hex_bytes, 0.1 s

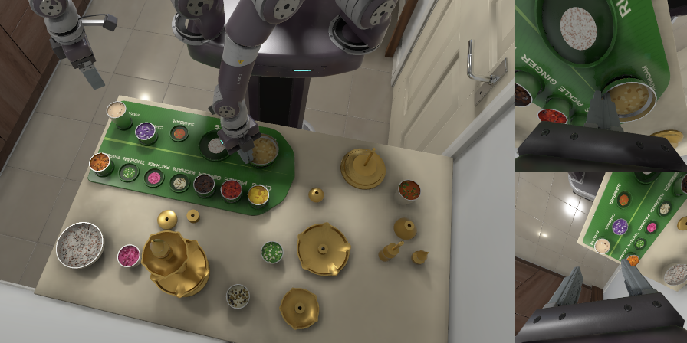R -402 759 593, -1 100 0, 43 1 -90, 70. L -42 962 463, 15 98 -16, 85 -5 53, 4. Base. Camera 1007, -1 92 40, 100 1 0

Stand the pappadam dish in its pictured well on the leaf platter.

800800800800800800402807801824800800800FFF800800800
